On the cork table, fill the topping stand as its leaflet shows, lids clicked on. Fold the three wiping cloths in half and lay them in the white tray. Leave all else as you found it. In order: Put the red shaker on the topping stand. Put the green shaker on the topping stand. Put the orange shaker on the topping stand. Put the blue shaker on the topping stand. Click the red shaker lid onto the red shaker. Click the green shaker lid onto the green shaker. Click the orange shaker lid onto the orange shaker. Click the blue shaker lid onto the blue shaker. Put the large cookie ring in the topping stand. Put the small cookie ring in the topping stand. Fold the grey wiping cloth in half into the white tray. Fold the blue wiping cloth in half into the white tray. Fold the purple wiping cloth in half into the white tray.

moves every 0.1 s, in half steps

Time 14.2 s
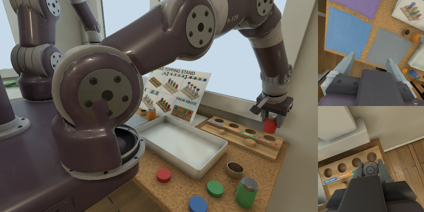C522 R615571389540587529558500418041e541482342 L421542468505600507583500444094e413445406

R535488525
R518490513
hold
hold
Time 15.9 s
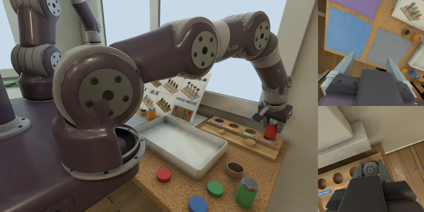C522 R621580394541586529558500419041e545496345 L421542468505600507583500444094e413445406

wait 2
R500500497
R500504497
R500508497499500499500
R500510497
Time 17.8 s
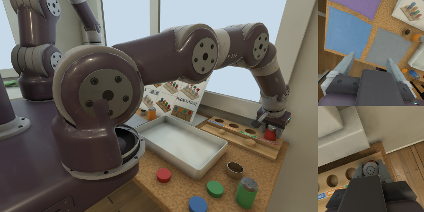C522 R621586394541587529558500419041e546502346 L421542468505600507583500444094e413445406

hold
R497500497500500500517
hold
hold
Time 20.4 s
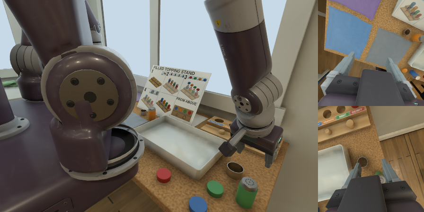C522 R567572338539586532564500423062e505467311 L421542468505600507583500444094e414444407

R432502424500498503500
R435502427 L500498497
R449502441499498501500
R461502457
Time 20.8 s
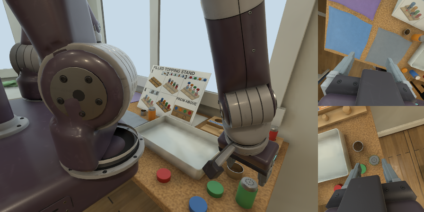C522 R555572324538586532565500424062e502461305 L421542468505600507583500444094e414443407

R478500477499498501500
R492500491
hold
R500500500500500500500
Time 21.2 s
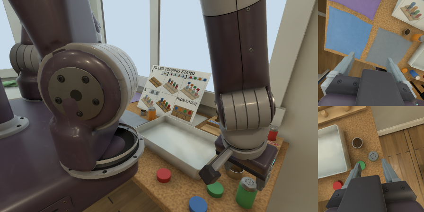C522 R553572323538587532565500424062e502460304 L421542468505600507583500444094e414443407

hold
hold
R503508500e514506500
R508520503e527514502
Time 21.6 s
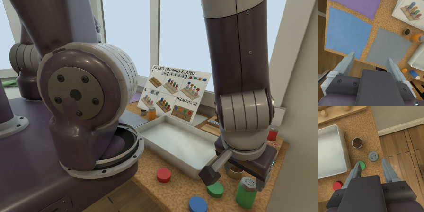C522 R553573323538587533565500424062e503460304 L421542468505600507583500444094e414443407

R515532507e534524503
R520538509
R520540509
R520538509
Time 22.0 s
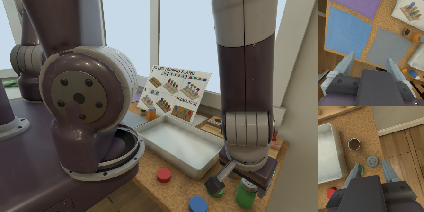C522 R558582325537587533565500424062e510466305 L421542468505600507583500444094e414444407

R520540509
R518538507
R514530506
R510522504
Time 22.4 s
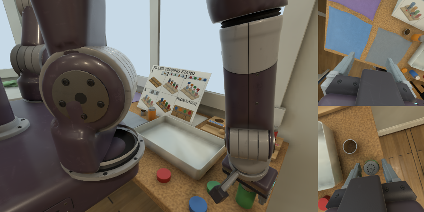C522 R561589327538587533565500424062e515474306 L421542468505600507583500444094e414444407

R506510503
hold
hold
hold
R500498497500502500493
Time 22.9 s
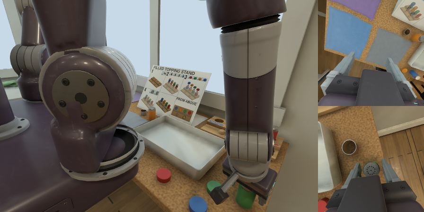C522 R562590327538587532565500424062e515476307 L421542468505600507583500444094e414444407

hold
R499500499500500500493
hold
R499498499500500500493
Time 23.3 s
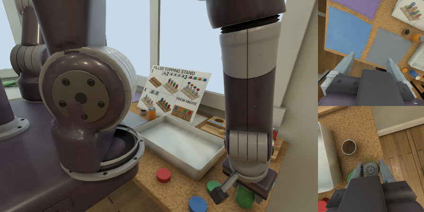C522 R562590327538587532565500424048e515476307 L421542468505600507583500444094e414444407

hold
R500498500500500500493
hold
hold
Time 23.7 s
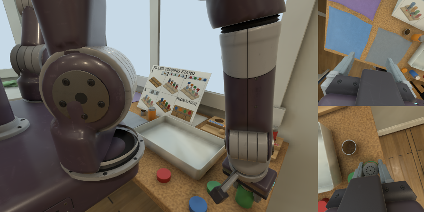C522 R562590327538587532565500424041e515476307 L421542468505600507583500444094e414444407

hold
R500478500501500499500
R503454503
R506430509
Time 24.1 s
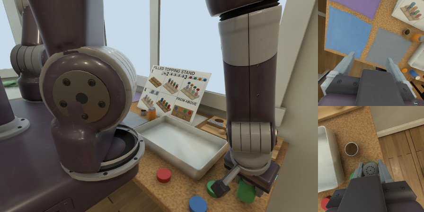C522 R562584328538586532565500424041e514472307 L421542468505600507583500444094e414444407

R508420517
R519434537
R531458559
R541480574
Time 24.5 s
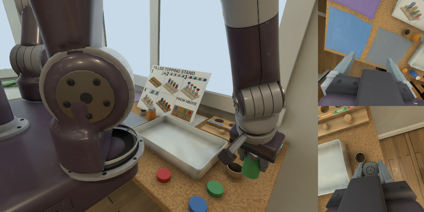C522 R567572337538587532565500424041e512462311 L421542468505600507583500444094e414444407

R544492580
R544498580
R545498581
R544496580
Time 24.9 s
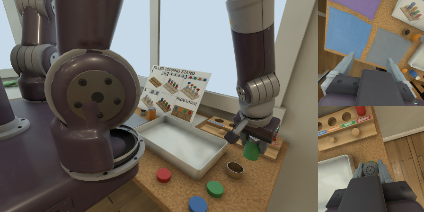C522 R577572354538587532565500424041e519464320 L421542468505600507583500444094e414444407

R542496581
R544496580
R545496581
R542496576
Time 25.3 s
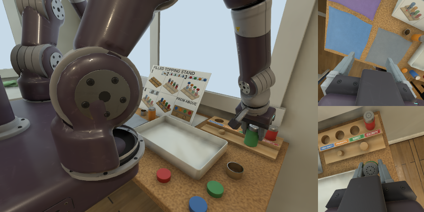C522 R586572371537587532565500424041e528466331 L421542468505600507583500444094e414444407

R541496571
R534494561
R527494549
R525494540
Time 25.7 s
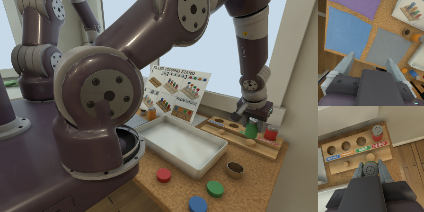C522 R592573383538586533565501424041e533468340 L421542468505600507583500443094e414444407

R522494537501500499500 Le500498503
R526494544
R533500557
R543498573
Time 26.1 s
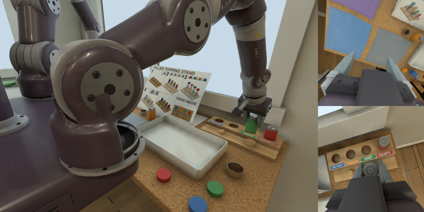C522 R598572393538586533565501424041e535473344 L421542468505600507583500444094e414444407

R547512574
R544522566
R535526547
R524520527
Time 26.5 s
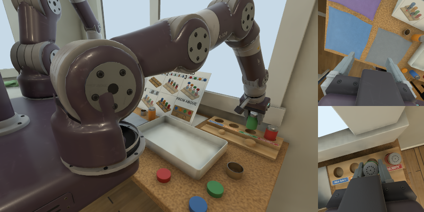C522 R607577406538587533565500424041e539487351 L421542468505600507583500443094e414443407

R511512509
R503502500
hold
hold
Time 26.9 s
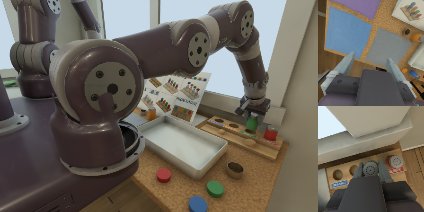C522 R608578407538586533565500424041e539491352 L421542468505600507583500444094e414443407

R499502499
R499506499
R497510497497500500500
R497512497
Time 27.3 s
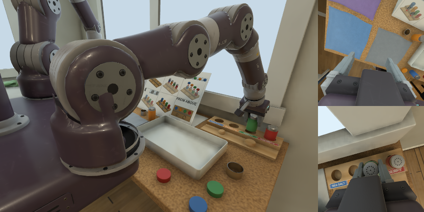C522 R608580407538587532565499424041e540492352 L421542468505600507583500444094e414443407

R499516499
R499516499
R499512499
R499506499
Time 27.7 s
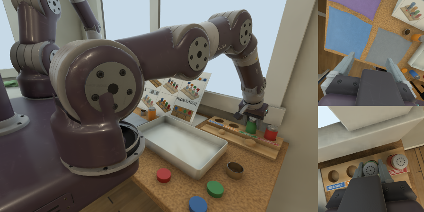C522 R608584407538587532565499424041e540494353 L421542468505600507583500444094e414443407

hold
hold
hold
R500502497 Le501512496
R500508497501500501500
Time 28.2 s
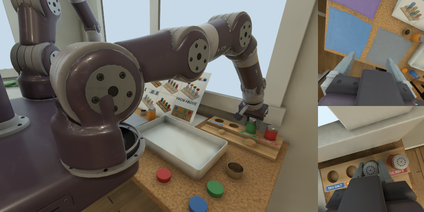C522 R608585407538587532565499424041e540495353 L421542468505600507583500444094e414444407

R499510496
R499506496
hold
R499502499
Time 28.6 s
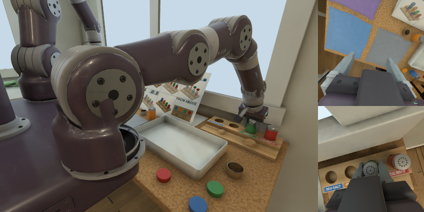C522 R608586407538587533565500424041e540497353 L421542468505600507583500444094e413445406

hold
hold
R497498497500500500515
hold
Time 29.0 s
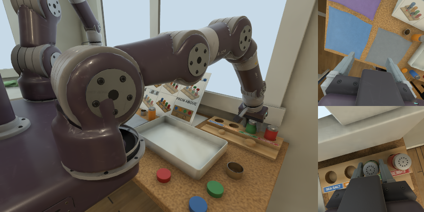C522 R608587407538587532565500424056e540497353 L421542468505600507583500444094e413445406

hold
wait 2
R501498499
hold
hold
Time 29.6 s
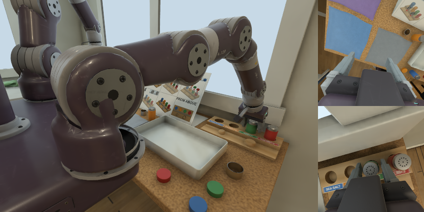C522 R608587407538587532565500424056e540498353 L421542468505600507583500444094e413445406

hold
R486480488
R471460475
R457438464501498499500
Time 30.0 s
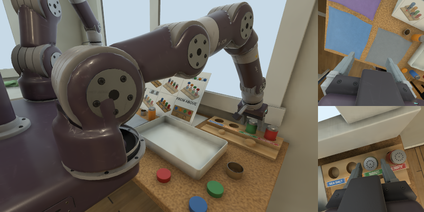C522 R604582404538587533565500424056e539491352 L421542468505600507583500444094e413445406

R443432458
R423440469500494500500
R407460484499488501500
R402478500499484501500
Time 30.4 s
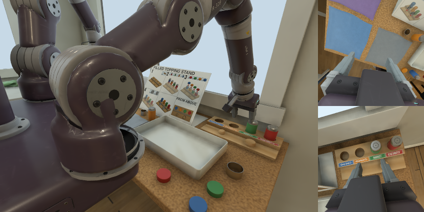C522 R588571399537586535569500428056e531473348 L421542468505600507583500444094e413445406

R404490504499484501500
R402494505500482503500
R401496507500482503500 Le503498503
R395496504501480501500
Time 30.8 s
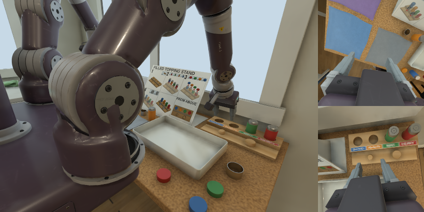C522 R569569402532586539577500437056e521466348 L421541468505600507583500444094e413446406

R390494506500480500500
R387498506499480501500
R391496511500480503500
R394500519500478503500
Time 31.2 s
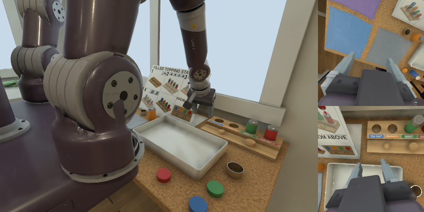C522 R546569404527586543586500448056e507465344 L421542468505600507583500444094e414445406

R398504532500478503500
R403506546500478503500
R407508556501476501500
R408510561501476501500
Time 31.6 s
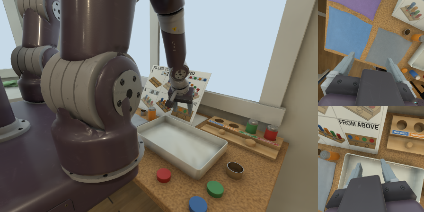C522 R526570415519586547593500463056e499466348 L421542468505600507583500444094e414445407

R407510562501476501500
R407508562500476500500
R410508562500476500500
R410508562501476501500
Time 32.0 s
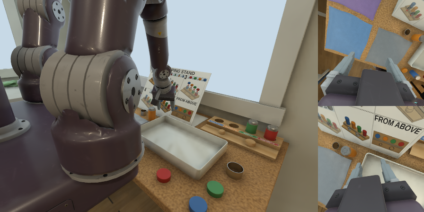C522 R508573428512587549598499478056e492468357 L421542468505600507583500444094e414444406

R410508562501476501500
R418506554501478501500
R437504541501484501500
R461500526501490501500
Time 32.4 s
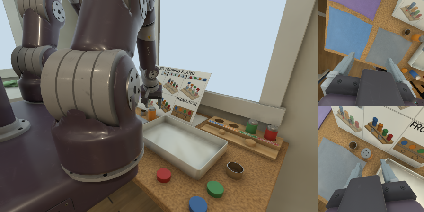C522 R493575438505587550600499491056e486470366 L421542468505600507583500444094e414444406

R481498512
R494496503501498501500
hold
L500498497
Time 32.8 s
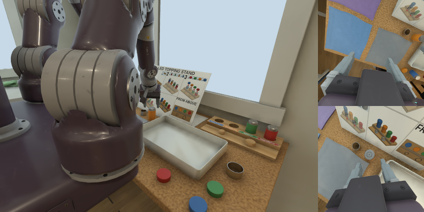C522 R492575439504586550600500493056e485470367 L421542468505600507583500444094e414444406

hold
R501504501
R501512507
R500520514
R501528521
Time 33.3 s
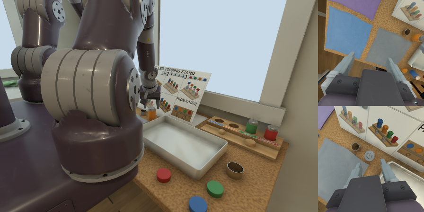C522 R492577441504587550600500493056e485473369 L421542468505600507583500444094e414444406

R501532527
R501534527
R499534528
R501534530
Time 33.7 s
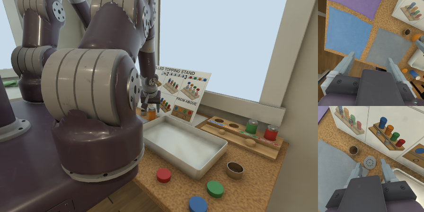C522 R492585447504587550600500493056e485480375 L421542468505600507583500444094e414444406

R500528525
R500520520
R498510513
R500504506
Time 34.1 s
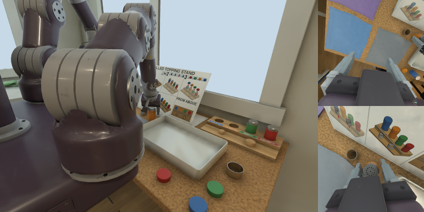C522 R492590451503586550600500493056e486486379 L421542468505600507583500444094e414444406

hold
hold
hold
R500498497500500500493
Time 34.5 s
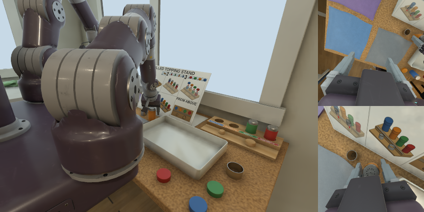C522 R492590452503586551600500493056e486486379 L421542468505600507583500444094e414444406

hold
R500498497500500500493
hold
R500498497500500500493
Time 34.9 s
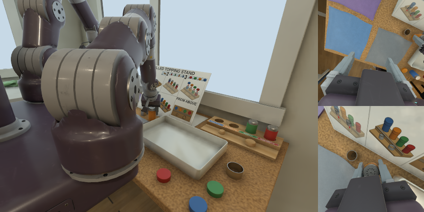C522 R492590452503586551600500493042e486486379 L421542468505600507583500444094e414444406

hold
R501498496500500500493
R501498496500500500504
hold
R499498496
hold
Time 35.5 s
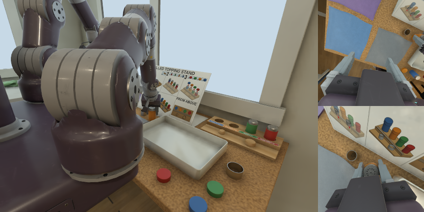C522 R492590452503586550600500493042e486486379 L421542468505600507583500444094e414444406

hold
hold
hold
R500478494501500499500
R499456493503500500500
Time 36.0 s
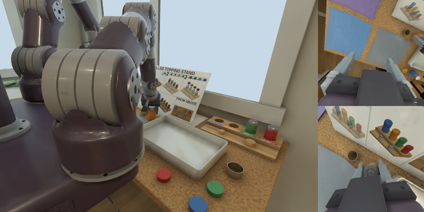C522 R492588452504586551600500493042e486485379 L421542468505600507583500444094e414444406

R499442490
R500440489
R503440486e499456476 Le501502501
R519440476497504500500
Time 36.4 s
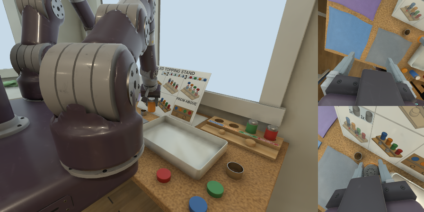C522 R492577450503586551600501493042e485476375 L421542468505600507583500444094e414443407

R539444457496508499500
R550452454499510499500
R553486451499508499500
R555496456500508500500
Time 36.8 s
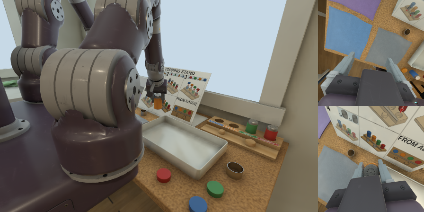C522 R501569441507586550599499487042e489467368 L421542468505600507583500444094e414445406

R552500456500508500500
R547500457500508500500e524494476 Le501498501
R545500457501508501500e523500472 Le500498503
R553500449501508501500e525502462 Le501500501
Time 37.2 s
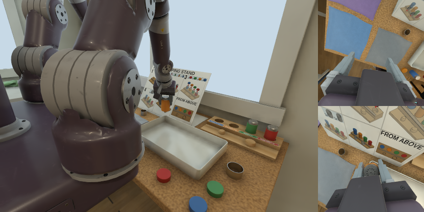C522 R511569434510586550598500481042e493466363 L421542468505600507583500444094e414444406

R563502439500510500500
R569502433499512499500
R571502432497514500500
R572502433499514501500
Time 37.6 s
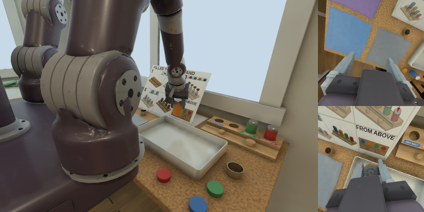C522 R526568421514586549596500472042e499466353 L421542468505600507583500444094e414444407

R572502433499514501500
R572500433499514499500
R570500435499512499500
R572500436499512499500
